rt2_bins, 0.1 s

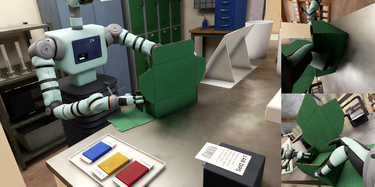R 557 -64 66, 15 98 -12, 98 -14 11, 81, tips 12 -14 101, 18 89 103, 11 98 102. L 651 134 30, 60 -21 -78, 25 97 -7, 4, tips 11 -29 104, 18 -45 104, 3 -47 103. Base. Camera 1176 -693 456, -65 65 -39, 73 68 -9

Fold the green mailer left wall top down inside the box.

0 128 128 128 128 128 128 0 128 128 128 128 128 128 128 128 128 128 128 128 125 128 125 255 128 128 128 128 128 128 128 128 128 128 128 128
